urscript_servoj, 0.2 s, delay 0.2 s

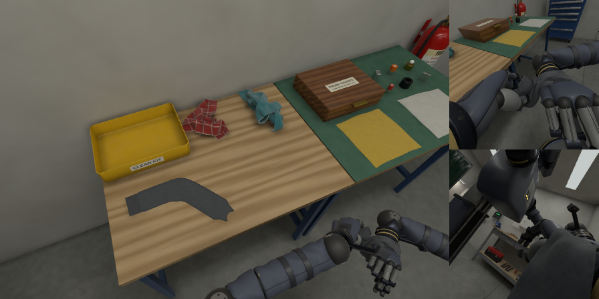R joints 3 46 -28 106 140 -92 -93, 239 -127 57, -48 74 -46, -24 40 89, 10, tips 15 35 124, 23 59 125, 6 59 125, -10 40 66, -22 39 60. L joints 67 16 -90 110 51 -46 64, 367 -169 49, -34 -38 -86, -71 71 -3, 6, tips 23 -49 121, 23 -99 126, 5 -40 122, -10 -42 57, -22 -42 52. Torso joints 651. Base. Camera 324 302 875, 54 -24 -81, -43 -90 -1
servoj([0.0533, 0.7943, -0.4896, 1.8550, 2.4462, -1.6018, -1.6299]) # right
rq_move(229) # right
set_thumb([0.015, 0.035, 0.124]) # right
set_index([0.023, 0.059, 0.125]) # right
set_middle([0.006, 0.059, 0.125]) # right
set_ring([-0.010, 0.040, 0.066]) # right
set_little([-0.022, 0.039, 0.060]) # right
servoj([1.1696, 0.2816, -1.5651, 1.9134, 0.8971, -0.8000, 1.1235]) # left
rq_move(239) # left
set_thumb([0.023, -0.049, 0.121]) # left
set_index([0.023, -0.099, 0.126]) # left
set_middle([0.005, -0.040, 0.122]) # left
set_ring([-0.010, -0.042, 0.057]) # left
set_little([-0.022, -0.042, 0.052]) # left
set_torso([0.651])
set_base([0.000, 0.000, 0.0000])

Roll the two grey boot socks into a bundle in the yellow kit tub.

servoj([0.0652, 0.7942, -0.4859, 1.8716, 2.4523, -1.5887, -1.6067]) # right
set_thumb([0.015, 0.035, 0.125]) # right
set_index([0.023, 0.060, 0.126]) # right
set_middle([0.006, 0.060, 0.125]) # right
set_ring([-0.011, 0.040, 0.066]) # right
set_little([-0.021, 0.038, 0.059]) # right
servoj([1.1857, 0.2899, -1.5557, 1.9212, 0.9214, -0.8057, 1.1161]) # left
rq_move(223) # left
set_thumb([0.016, -0.044, 0.122]) # left
set_middle([0.006, -0.043, 0.124]) # left
set_little([-0.021, -0.042, 0.051]) # left
set_base([0.000, 0.000, -0.0001])
